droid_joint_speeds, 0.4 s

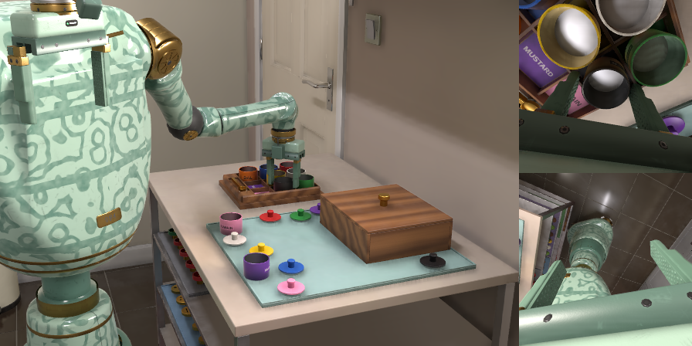R joints 129 53 -89 117 -106 133 -160, 344 -226 480, 0 0 -100, 0 -100 0, 110. L joints -23 36 65 74 80 -116 -103, 78 705 51, 1 -1 -100, 99 15 1, 65. Torso joints 395. Base. Camera 1042 -780 670, -55 77 -32, 82 57 -1

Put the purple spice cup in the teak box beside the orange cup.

[0.00, 0.00, 0.00, 0.00, 0.00, 0.00, 0.00, 0.00, -0.01, 0.00, 0.07, 0.11, 0.10, -0.18, 0.13, 0.41, 0.000, 0.000, 0.000, 0.000]
